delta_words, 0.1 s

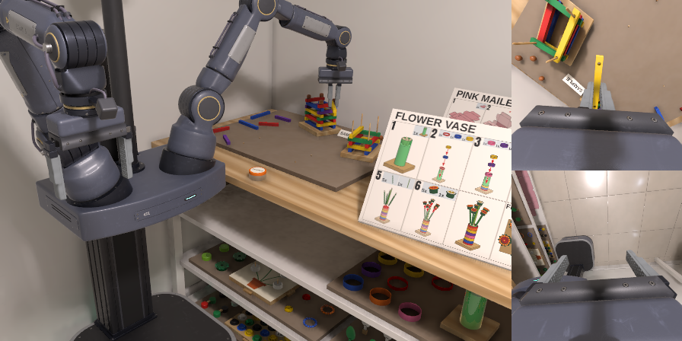R -269 337 746, 0 100 0, -71 0 -70, 110. L 268 442 1627, 0 100 0, -100 0 3, 11. Base. Camera 1426, 0 39 92, 100 0 0

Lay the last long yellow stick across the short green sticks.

R right 0 tipaway 0 L right 40 up 9 near 35 cw 9 close 2 B500500500
